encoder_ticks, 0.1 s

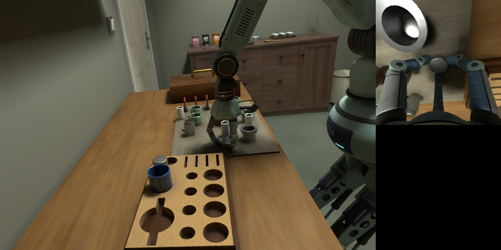R joints -4 30 114 -1 27 -44, 427 30 24, 1 0 -100, 66 75 0, 41, tips 0 -29 146, 24 14 146, -25 14 146. Torso joints 255. Base. Camera 520 782 437, 3 -91 -41, -99 1 -11
2005,2392,3343,2034,2353,1551,41,0,-29,146,24,14,146,-25,14,146,255,0,0,2048

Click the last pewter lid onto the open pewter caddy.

2005,2391,3343,2034,2354,1551,23,0,-24,146,21,13,147,-21,12,146,255,0,0,2048
